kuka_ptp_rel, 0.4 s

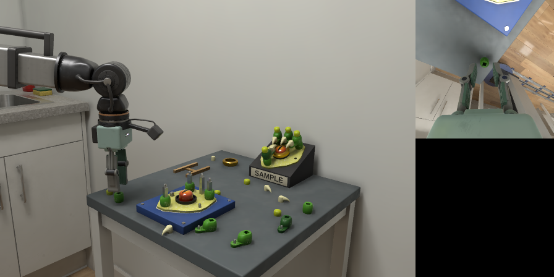R joints 46 83 63 57 0 -83 12, 453 -410 49, 0 0 -100, -84 -54 0, 33. Torso joints 709. Base. Camera 1 -1083 366, 72 64 -27, 67 -74 1

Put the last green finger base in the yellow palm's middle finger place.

PTP_REL {A1 -0.01, A2 -2.34, A3 1.6, A4 1.6, A5 0.01, A6 2.37, A7 5.23}
